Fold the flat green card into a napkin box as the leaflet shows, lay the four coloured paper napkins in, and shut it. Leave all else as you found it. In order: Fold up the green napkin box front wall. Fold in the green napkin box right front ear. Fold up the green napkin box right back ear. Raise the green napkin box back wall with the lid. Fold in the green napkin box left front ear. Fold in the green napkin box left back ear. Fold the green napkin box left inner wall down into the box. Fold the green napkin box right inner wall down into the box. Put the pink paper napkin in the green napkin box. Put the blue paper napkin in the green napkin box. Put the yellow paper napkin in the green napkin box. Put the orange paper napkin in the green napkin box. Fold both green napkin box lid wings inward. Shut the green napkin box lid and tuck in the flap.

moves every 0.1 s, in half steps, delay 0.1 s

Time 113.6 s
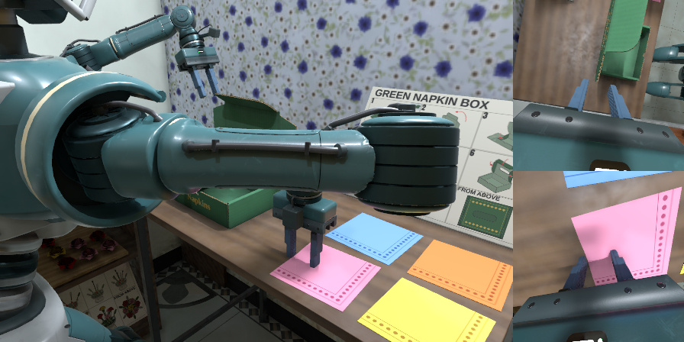C521 R520603398501600499575498434043e532529327 L466545505531590469429500429037e381521505

hold
R499506498500502500490
hold
R497506499499500503490
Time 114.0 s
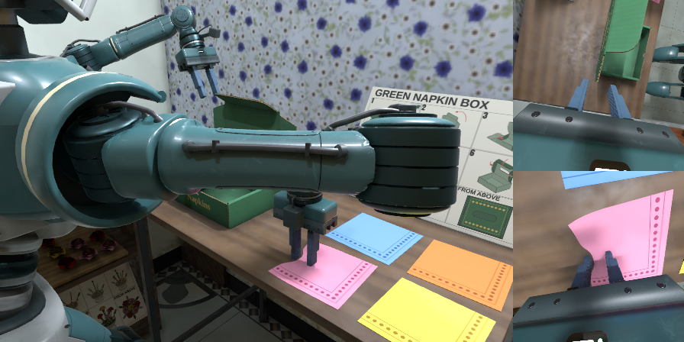C521 R520603397502600499574498433025e532529327 L466545505531590469429500429037e381521505

R497506499499500503490
R498506501501502502492
hold
hold
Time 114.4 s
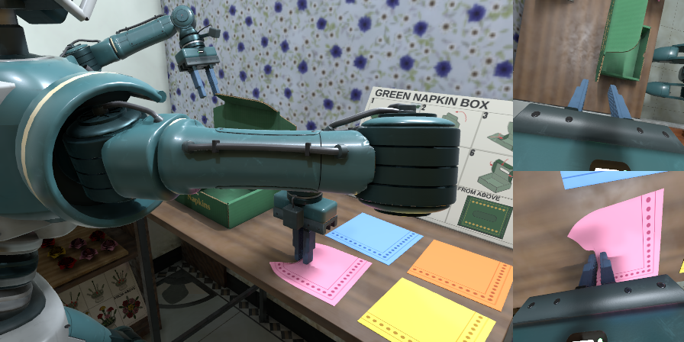C521 R520603397502600499574498433008e532529327 L466545505531590469429500429037e381521505

R497506499500500500495
hold
hold
hold
